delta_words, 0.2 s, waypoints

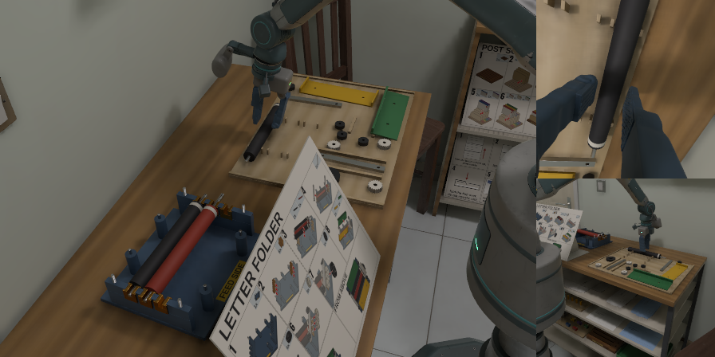R -43 761 1119, -16 99 6, -93 -17 33, 36. Base. Camera 816, -2 65 76, 100 3 0

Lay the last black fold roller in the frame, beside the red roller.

R left 2 down 4 near 2 B500500500
